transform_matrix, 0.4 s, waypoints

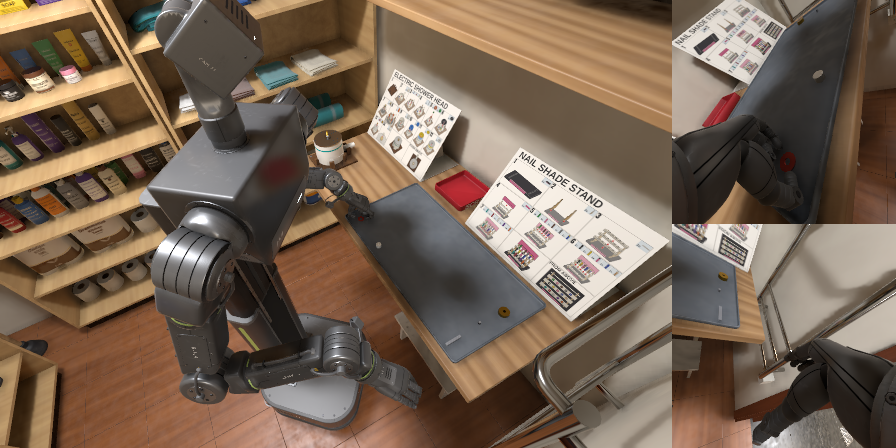R 380 -200 138, 0 0 -100, 100 0 0, 81, tips 13 -10 103, 18 89 104, 3 90 105, -11 90 102, -24 88 86. L 167 371 6, 0 0 -100, -100 -5 0, 21, tips 13 -16 90, 14 -62 91, 5 -37 62, -8 -34 56, -18 -33 50. Base. Camera 399 -407 925, -26 60 -75, 96 27 -11
right matrix: -0.001 1.000 0.001 0.380 1.000 0.001 0.000 -0.200 0.000 0.001 -1.000 0.138; gripper: 0.081; thumb: 0.013 -0.010 0.103; index: 0.018 0.089 0.104; middle: 0.003 0.090 0.105; ring: -0.011 0.090 0.102; little: -0.024 0.088 0.086
left matrix: 0.051 -0.999 0.002 0.167 -0.999 -0.051 0.000 0.371 0.000 -0.002 -1.000 0.006; gripper: 0.021; thumb: 0.013 -0.016 0.090; index: 0.014 -0.062 0.091; middle: 0.005 -0.037 0.062; ring: -0.008 -0.034 0.056; little: -0.018 -0.033 0.050
base: 0.000 0.000 0.000

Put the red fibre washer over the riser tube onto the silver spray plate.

left matrix: 0.051 -0.999 0.001 0.167 -0.999 -0.051 0.001 0.371 -0.001 -0.001 -1.000 0.000; gripper: 0.019; thumb: 0.014 -0.019 0.090; index: 0.014 -0.060 0.091; middle: 0.006 -0.037 0.062; ring: -0.009 -0.034 0.055
